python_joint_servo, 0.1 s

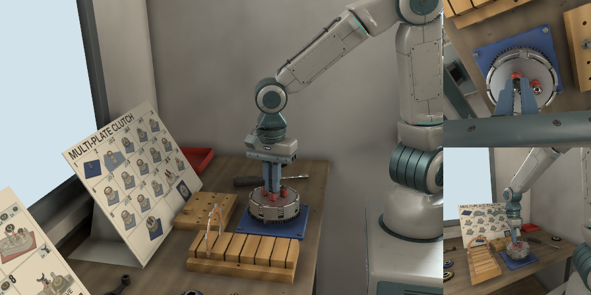R joints -51 3 -36 126 1 52 -62, 397 91 929, 0 -1 -100, 97 -25 0, 9. Torso joints 413. Base. Camera 230 1056 1402, 27 -90 -35, -96 -26 -6
arm.servo_j([-0.890, 0.048, -0.636, 2.207, 0.022, 0.900, -1.080])
arm.gripper.move(0.009)
torso.move(0.413)
base.move(0.000, 0.000, 0.000)

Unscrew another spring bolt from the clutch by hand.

arm.servo_j([-0.850, 0.050, -0.597, 2.203, 0.029, 0.905, -1.600])
arm.gripper.move(0.000)
